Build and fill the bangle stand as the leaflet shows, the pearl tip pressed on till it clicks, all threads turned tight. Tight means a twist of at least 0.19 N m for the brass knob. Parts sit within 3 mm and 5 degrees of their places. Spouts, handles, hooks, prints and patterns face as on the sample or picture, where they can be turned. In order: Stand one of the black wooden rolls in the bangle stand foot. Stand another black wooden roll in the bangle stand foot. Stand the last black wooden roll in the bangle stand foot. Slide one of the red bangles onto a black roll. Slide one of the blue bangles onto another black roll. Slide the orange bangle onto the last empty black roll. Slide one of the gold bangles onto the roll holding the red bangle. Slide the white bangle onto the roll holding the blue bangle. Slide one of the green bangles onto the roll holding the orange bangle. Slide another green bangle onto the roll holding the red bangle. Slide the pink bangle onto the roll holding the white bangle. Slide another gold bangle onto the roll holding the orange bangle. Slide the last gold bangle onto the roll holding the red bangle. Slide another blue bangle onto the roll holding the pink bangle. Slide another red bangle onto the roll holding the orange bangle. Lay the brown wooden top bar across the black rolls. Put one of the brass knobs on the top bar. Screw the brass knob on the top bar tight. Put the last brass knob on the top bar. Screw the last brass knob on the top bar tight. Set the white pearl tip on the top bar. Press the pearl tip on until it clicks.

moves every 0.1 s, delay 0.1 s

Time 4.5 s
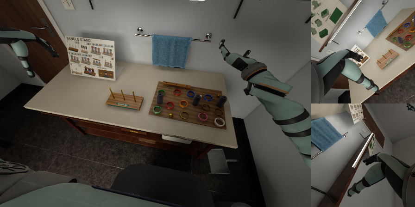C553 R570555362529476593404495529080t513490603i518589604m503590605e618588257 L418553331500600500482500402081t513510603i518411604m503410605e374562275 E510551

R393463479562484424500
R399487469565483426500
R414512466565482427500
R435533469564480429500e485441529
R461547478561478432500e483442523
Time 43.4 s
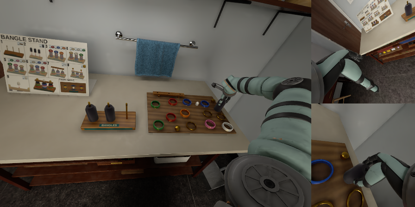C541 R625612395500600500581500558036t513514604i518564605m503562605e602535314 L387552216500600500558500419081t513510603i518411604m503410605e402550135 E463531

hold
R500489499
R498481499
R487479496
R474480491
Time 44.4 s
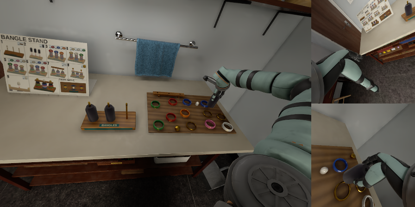C541 R603599389501600500581499558036t513514604i519564605m504562605e606529308 L387553216500600500558500419081t513510603i518411604m503410605e402549135 E463531

R448488484
R448488484
R447488484
R447489484
R447489485e480499518
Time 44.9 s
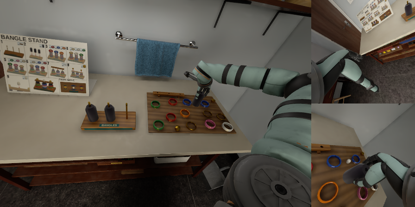C541 R574593381501600500581499558036t513514604i519564605m504562605e602529312 L387553216500600500558500419081t513510603i518411604m503410605e402549135 E463531

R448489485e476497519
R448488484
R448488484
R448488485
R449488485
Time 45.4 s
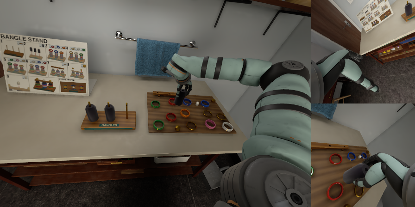C541 R545587373501600500581500558036t513514604i519564605m504562605e589528322 L388552215500600500558500419081t513510603i518411604m503410605e402549135 E463531

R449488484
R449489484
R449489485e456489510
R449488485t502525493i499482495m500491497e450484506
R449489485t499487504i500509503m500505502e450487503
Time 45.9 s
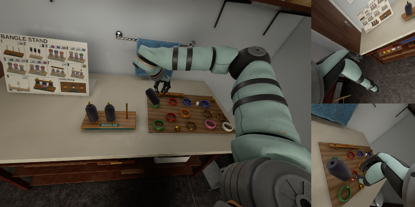C541 R517582365501600500581500558008t514532600i518550602m504554603e567524330 L388552215500600500558500419081t513510603i518411604m503410605e402549135 E463531

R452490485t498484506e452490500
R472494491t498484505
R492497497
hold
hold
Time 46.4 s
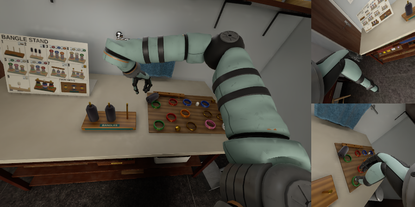C541 R497579360501600500581499558025t512521604i518559605m504559605e549520331 L388553215500600500558500419081t513510603i518411604m503410605e403550135 E463531

Rt500499500
hold
R503499501t500496500i500503500m500504500
R512502504t500491500i500509500m500509500
R523505508t500486500i500514500m500514500
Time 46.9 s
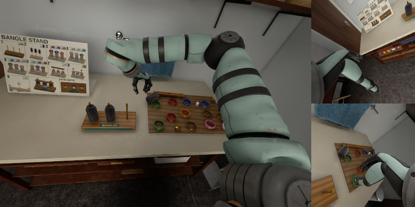C541 R498579360500600500581500558028t512519604i518560605m504559605e550520331 L388553215500600500558500419081t513510603i518411604m503410605e403550135 E463531

R533507513t500487500i500513500m500513500
R539509516
R545511518
R548512519
R549512519
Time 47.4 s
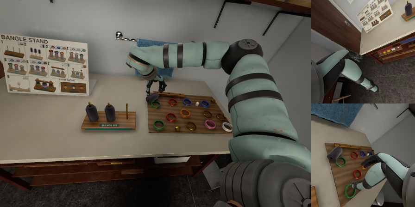C541 R515584367500600500581500558057t512504604i518575606m504575605e565523330 L388553215500600500558500419081t513510603i518411604m503410605e402550135 E463531

R549512519
R549512520
R549512520
R549512519
R548512519
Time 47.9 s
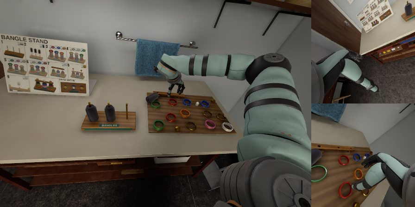C541 R542591379500600499581500558058t512504604i518575606m504575605e583527325 L387553215500600500558500419081t513510603i518411604m503410605e402550135 E463531

R547511519
R544510517
R538509514
R530507511
R521504508
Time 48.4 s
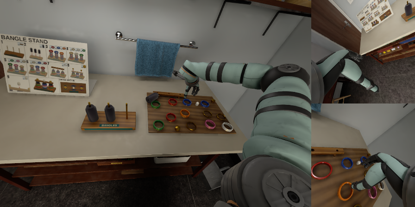C541 R567598388500600499581500558058t512504604i518575606m504575605e593530320 L387553216500600500558500419081t513510603i518411604m503410605e402550135 E463531

R513502505
R506500502
hold
hold
hold
hold
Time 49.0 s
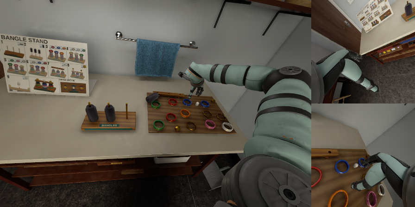C541 R573600391500600500581500558058t512504604i518575606m504575605e594531319 L387553216500600500558500419081t513510603i518411604m503410605e402550135 E463531

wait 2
R504498490
R508498481
R511498473500499501500
R512498468
R512499469
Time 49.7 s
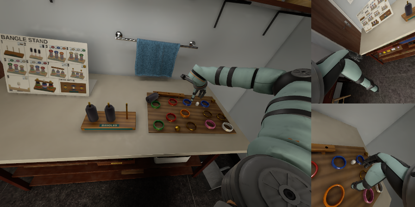C541 R576600384500600500581500559058t512504604i518575606m504575605e600530314 L387553216500600500558500419081t513510603i518411604m503410605e402550135 E463531

R511499473500500500500
R508499480
R505498486
R503498492
hold
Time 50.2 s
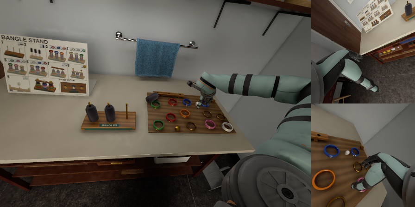C541 R581600372500600500581500559058t512504604i518575606m504575605e608528305 L387553216500600500558500419081t513510603i518411604m503410605e402550135 E463531

hold
hold
hold
hold
R500499499
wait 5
R501498500
hold
R501499499
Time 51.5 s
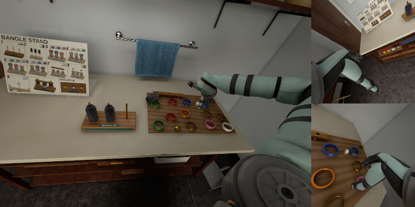C541 R581600371500600500581500559058t512504604i518575606m504575605e608528304 L387553216500600500558500419081t513510603i518411604m503410605e402550135 E463531

hold
hold
R497500500496510499500t500499500i500501500m500501500
R493502501491520497500
R491503501489523497500
R492503501489523498500
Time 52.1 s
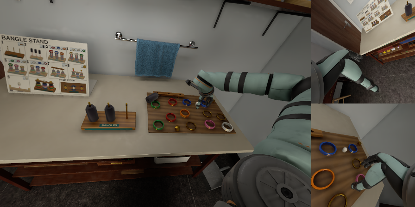C541 R580601372501600493589502546060t512503604i518575606m504576605e604529310 L387553216500600500558500419081t513510603i518411604m503410605e402550135 E463531

R493502500489523499500
R494502500489523500500e474504521
R495502500489522502500e475505519
R495502501490522503500e477508517
R495502501490523503500e478510515
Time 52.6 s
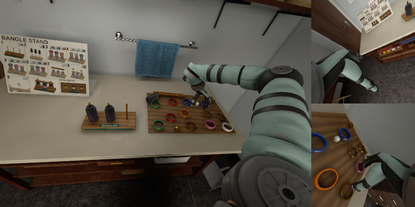C541 R575603371493596473600507502060t512503604i518576606m504576605e590532322 L387553216500600500558500419081t513510603i518411604m503410605e402550135 E463531

R495502500490523504500e478510514
R495502499491522505500
R496502499491522506500
R496503499492523507500
R495503499493523508500
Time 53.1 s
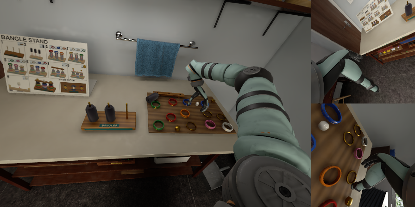C541 R572605371471588462590512458060t512503604i518576606m504576605e580538329 L387553216500600500558500419081t513510603i518411604m503410605e402550135 E463531

R495503499493522509500
R494503498494521509500
R493503498496517507500
R493503498497511504500
R495501498499505502500
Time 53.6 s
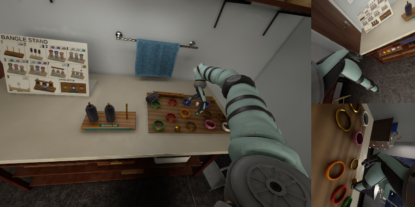C541 R567607371444577470563517425060t512503604i518576606m504576605e576546331 L387553215500600500558500419081t513510603i518411604m503410605e402550134 E463531

R499499498500502501500
hold
hold
R500499498
hold
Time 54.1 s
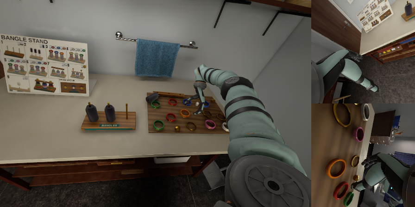C541 R566608372441576472559517421060t512503604i518576606m504576605e576547332 L387553216500600500558500419081t513510603i518411604m503410605e402550135 E463531

B503498503
B512491513
B525482526
B536474537
B542470544
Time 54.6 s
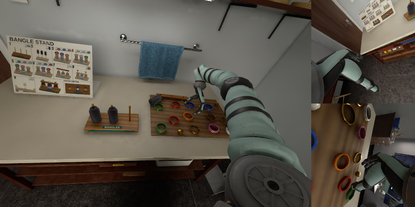C540 R565607373441576473559518421060t512503604i518576606m504576605e575548335 L387553216500600501559501419081t513510603i518411604m503410605e402550138 E463531

B543469546
B541471543
B533476535
B522484523
B509494510
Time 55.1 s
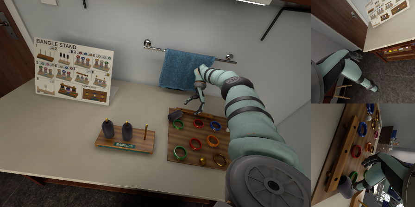C541 R566608371441576472559517421060t512503604i518576606m504576605e576547330 L387552215500600500558500419081t513510603i518411604m503410605e402550133 E463531

hold
hold
hold
hold
hold
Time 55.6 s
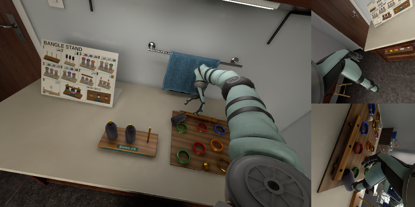C541 R566607372441576472559517421060t512503604i518576606m504576605e576547333 L388553215500600501558500419081t513510603i518411604m503410605e402550136 E463531

hold
hold
hold
hold
R495503495
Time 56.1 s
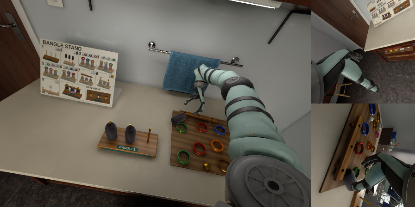C541 R566608371441576472559517421060t512503604i518576606m504576605e576547332 L387553215500600500558500419081t513510603i518411604m503410605e402550135 E463531

R490509492
R487513489499500499500
R485516488
R487517490499501499500
R490516493
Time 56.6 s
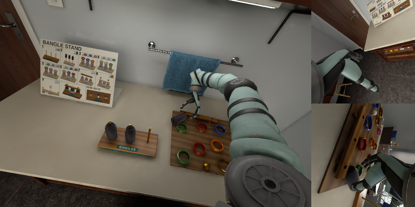C541 R560614367442576471560516421060t512503604i518576606m504576605e579548330 L387553216500600500558500419081t513510603i518411604m503410605e402550135 E463531

R493513495499500500500
R496509497
R498504498
hold
hold
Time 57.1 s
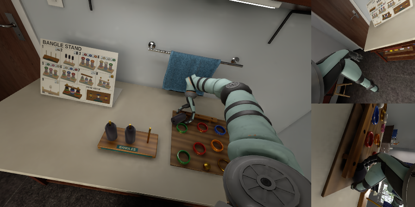C541 R557621365442576470559514421060t512503604i518576606m504576605e578552331 L387553216500600500558500419081t513510603i518411604m503410605e402550135 E463531

Rt501503500i500498500m500497500
Rt501509500i500493500m500492500
Rt500513500i500489500m500488500
Rt500511500i500489500m500489500
Rt500503500i500499500m500499500
Rt501508499i500497499m500500499
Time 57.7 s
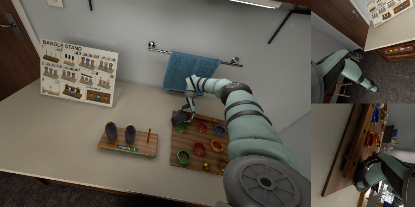C541 R557621365442576470559514421041t513513605i518566606m504566606e578552331 L387553216500600500558500419081t513510603i518411604m503410605e402550135 E463531

Rt501518496i499492498m500497498
Rt501522495i499487498m500494498
hold
Rt501522495i500483497m500489498
Rm500488498
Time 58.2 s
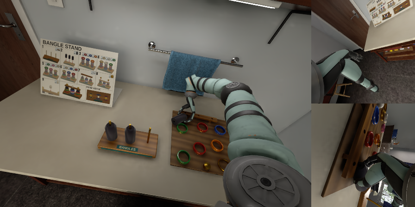C541 R557621365442576470559514421038t513516604i517567605m504567605e578552331 L387553216500600500558500419081t513510603i518411604m503410605e402550135 E463531

Rt502523494m500489498
hold
R500497498
R498490497
R496482496
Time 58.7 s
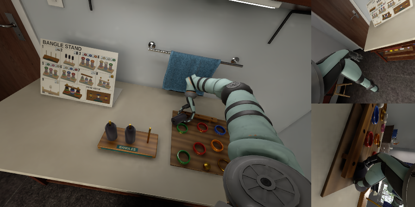C541 R557620365442576470559514421038t513515604i518565605m503565605e578552331 L387553216500600500558500419081t513510603i518411604m503410605e402550134 E463531

R493474494
R491471492
R491472493
R491477494500500499500
R490487495504500494500
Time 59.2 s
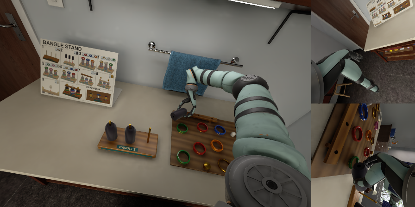C541 R552607363442576471559514421038t513515604i518565605m503565605e583544329 L387553216500600500558500419081t513510603i518411604m503410605e402550135 E463531

R489496496508500488500
R489498496509500486500
R489499496509500486500
R489499496510499485500
R490499497510499485500
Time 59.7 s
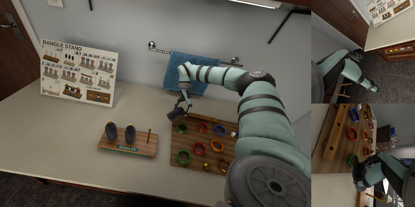C541 R547606361462591483563512423038t513515604i518565605m503565605e584539327 L387553216500600500558500419081t513510603i518411604m503410605e402550135 E463531

R490499497510500486500
R490499496511500486500
R491499496511500486500
R491499496510500486500
R491500496510500486500
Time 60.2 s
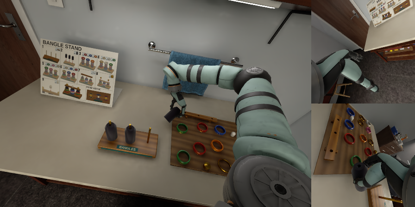C541 R542606361490599503566509425038t513515604i518565605m503565605e581538329 L387553216500600500558500419081t513510603i518411604m503410605e402550135 E463531

R490500497510500486500
R491500497510500485500
R491501496511500486500
R491501496511499486500
R491501496511499486500
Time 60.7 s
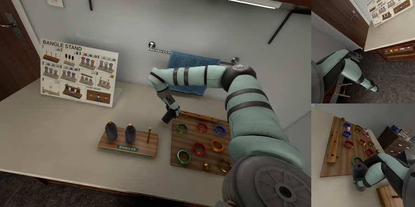C541 R538607360517596523568505427038t513515604i518565605m503565605e572538332 L387553216500600500558500419081t513510603i518411604m503410605e402550135 E463531

R491501496511500486500
R490501497511500486500
R490501497511500486500e469500504
R490501496511500487500e466499503
R490502496511500487500t501522494i499486497m501492498e464498501
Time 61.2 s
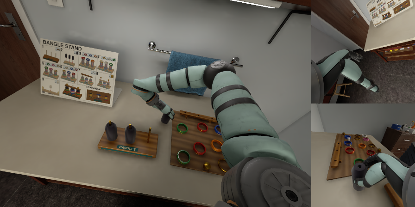C541 R533608359541581542569502428037t513515604i518565605m503564605e558538335 L388553215500600500558500419081t513510603i518411604m503410605e402550135 E463531

R490502496511499487500e463499499
R490501497509499490500t501521495
R491501497506500494500
R495501498
hold
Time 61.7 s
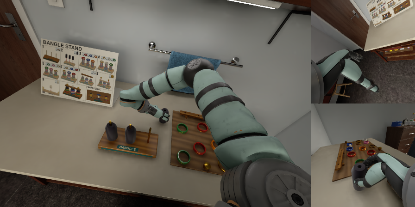C541 R528609358555564554570500429037t512515604i518565605m504565605e542539335 L388553215500600500558500419081t513510603i518411604m503410605e403550135 E463531

hold
R501499499500500500500
Ri499487498m500493499
hold
hold
hold
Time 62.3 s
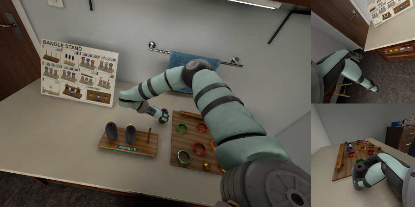C541 R527610358555564554570500429037t512515604i518565605m503565605e540539335 L388553215500600500558500419081t513510603i518411604m503410605e403550135 E463531

R502498500t502520496i499487498
Rt502519496i499488498
R502499500
Rt502518496m501493498
hold
Rt502520495
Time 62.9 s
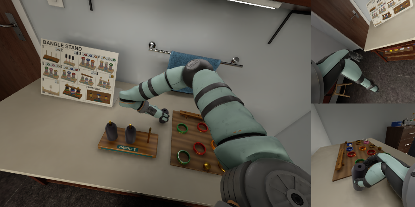C541 R528610358555564554570500429038t512515604i518565605m503565605e541539335 L388553215500600500558500419081t513510603i518411604m503410605e402550135 E463531

Rt502522494i500486497m500492498
R501501500t502523494i500485497
R501503500t502524494
R501504500
R501504500
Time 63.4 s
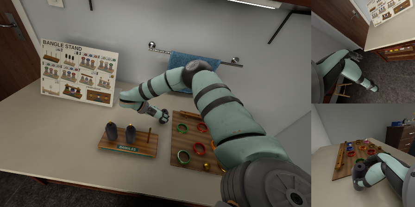C541 R528611358555564554570500429037t512515604i518565605m503565605e541540335 L388553215500600500558500419081t513510603i518411604m503410605e402550135 E463531

R501504499t502522495i499486497
R501504499t502521495i499487497m501493498
R501503499
R501502499t502520496i499488498
Rt501521495i499487498
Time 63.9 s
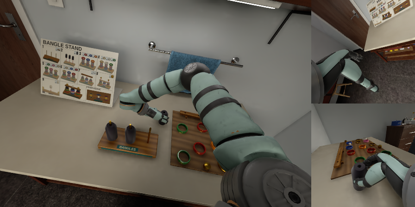C541 R528613358555564554570500428037t513515604i518565605m504564605e540542335 L388553215500600500558500419081t513510603i518411604m503410605e402550135 E463531

R501499500t501523494i499486497
Rt500523494i499485497
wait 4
Rt500517496i499489498m500494499
R501499500t500506500i500496500m500498500
Rt500499500i500501500m500501500
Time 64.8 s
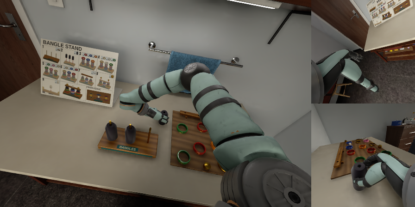C541 R528613358555564554570500429037t513515604i518565605m504565605e540542335 L388553216500600500558500419081t513510603i518411604m503410605e402550135 E463531

Rt500499500i500501500m500501500
Rt500499500i500502500m500502500
Rt500498500i500502500m500503500
Rt500494500i500506500m500506500
Rt500489500i500510500m500510500
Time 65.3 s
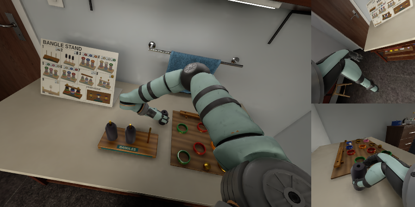C541 R528613358555564554570500429042t513512605i518568605m504567605e540542335 L388553215500600500558500419081t513510603i518411604m503410605e402550135 E463531

Rt499491500i499507500m500508500
hold
hold
hold
R501497499
R498490496499500500500
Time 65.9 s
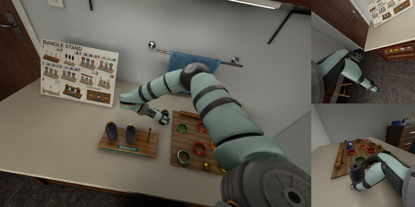C541 R528613358555564554570500429061t513502605i518576605m504576605e540542335 L388553215500600500558500419081t513510603i518411604m503410605e402550135 E463531

R495482493t500501500
R494475493
R495472493
R497476495500501500500
R499482498
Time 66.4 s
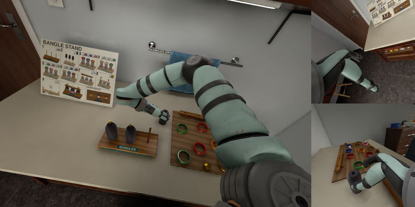C541 R525603355555565553570500429061t513502605i518576605m504576605e540534334 L388553215500600500558500419081t513510603i518411604m503410605e403550135 E463531

R501490500
R501496500
hold
hold
R503499502495500506500
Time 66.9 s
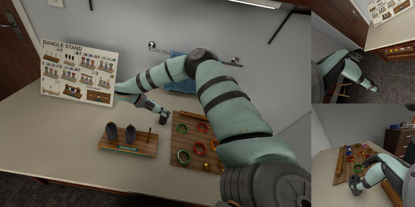C541 R524599355555565553570499428061t513503605i518576605m504576605e539531333 L388553215500600500558500419081t513510603i518411604m503410605e402550135 E463531

R506499504490500511500t500505500i500497500m500498500
R508500504488500513500t500501500i500499500m500499500
R507500504488500513500
R506499504488501513500
R505499504488501513500
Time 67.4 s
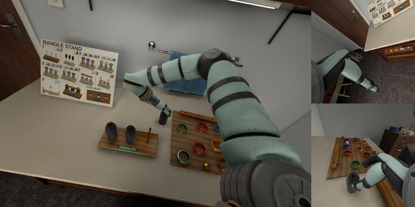C541 R526600356540583538569500428058t513504605i517575605m504575605e549530334 L388553215500600500558500419081t513510603i518411604m503410605e402550135 E463531

R505500504488500513500
R506500503488500513500
R507499503488500512500
R507500504488500513500
R506500504488500513500
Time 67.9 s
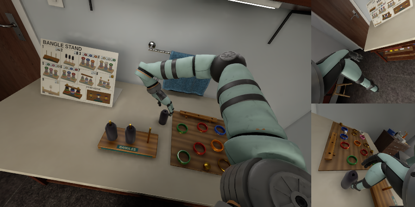C541 R528601358518597517569500428058t513504605i517575605m504575605e560531333 L387553215500600500558500419081t513510603i518411604m503410605e402550135 E463531

R506501504488500512500
R507501505491501509500
R507501505495500506500
R505501503498500503500
hold
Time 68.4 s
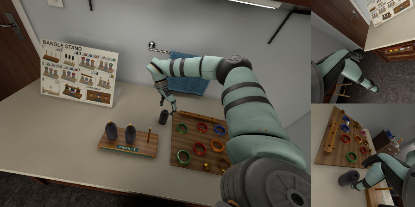C541 R531602360500600500569500427058t513504605i517575605m504575605e565533333 L387553215500600500558500419081t513510603i518411604m503410605e402550135 E463531

hold
hold
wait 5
R500499498
hold
hold
